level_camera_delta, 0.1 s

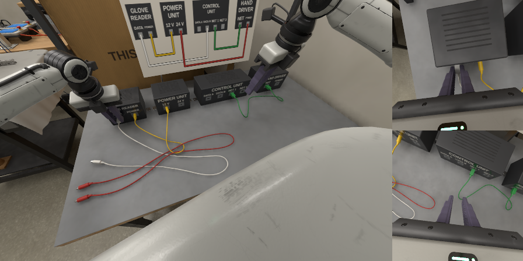R 209 287 419, -14 97 22, 83 0 55, 26. L -328 403 374, -9 97 24, 95 1 31, 15. Base. Head -29 52. Camera 453, 0 79 62, 100 0 0

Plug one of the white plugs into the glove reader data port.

R494501497500499500500 L500500500500500500493 B500500500
